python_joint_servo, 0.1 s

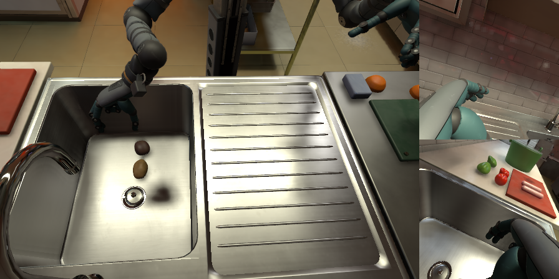R joints -7 45 19 109 4 -105 102, 327 -523 863, 23 -13 -96, -34 -94 4, 71, tips 15 4 124, 24 89 125, 7 90 126, -10 40 66, -22 39 59. L joints 38 21 -14 116 54 -63 54, 504 15 1121, 16 -88 -45, -96 -3 -29, 96, tips 15 12 123, 21 -106 124, 4 -106 125, -13 -107 122, -28 -104 102. Torso joints 721. Camera 760 -466 1410, -48 24 -85, 38 92 5
right.servo_j([-0.128, 0.785, 0.333, 1.894, 0.078, -1.837, 1.774])
right.gripper.move(0.071)
right.move_thumb(0.015, 0.004, 0.124)
right.move_index(0.024, 0.089, 0.125)
right.move_middle(0.007, 0.090, 0.126)
right.move_ring(-0.010, 0.040, 0.066)
right.move_little(-0.022, 0.039, 0.059)
left.servo_j([0.657, 0.375, -0.240, 2.019, 0.939, -1.104, 0.938])
left.gripper.move(0.096)
left.move_thumb(0.015, 0.012, 0.123)
left.move_index(0.021, -0.106, 0.124)
left.move_middle(0.004, -0.106, 0.125)
left.move_ring(-0.013, -0.107, 0.122)
left.move_little(-0.028, -0.104, 0.102)
torso.move(0.721)

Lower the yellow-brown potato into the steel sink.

right.servo_j([-0.111, 0.809, 0.364, 1.933, 0.101, -1.890, 1.758])
right.move_ring(-0.010, 0.040, 0.065)
